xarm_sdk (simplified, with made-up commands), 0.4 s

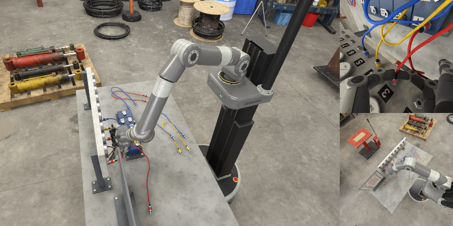R 756 27 998, 46 -59 -66, 5 76 -64, 0, tips 0 -14 157, 30 112 167, 0 10 159, -30 111 167. Base. Camera 835 868 1989, -32 -65 -69, -93 37 8
arm.set_servo_cartesian([755.8, 27.5, 997.8, -135.9, 22.3, -163.3])
arm.set_gripper_position(1)
arm.move_thumb(0.0, -13.6, 156.6)
arm.move_index(30.3, 111.9, 167.3)
arm.move_middle(0.0, 9.9, 158.8)
arm.move_ring(-30.3, 111.4, 167.2)
base.move(0.0, 0.0, 0.0)

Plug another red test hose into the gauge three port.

arm.set_servo_cartesian([769.9, 28.8, 999.5, -135.9, 22.5, -162.9])
arm.set_gripper_position(0)
arm.move_thumb(0.0, 2.9, 145.7)
arm.move_index(30.3, 99.3, 174.8)
arm.move_middle(0.0, -16.1, 139.2)
arm.move_ring(-30.3, 98.4, 174.6)
base.move(0.1, 0.0, 0.0)
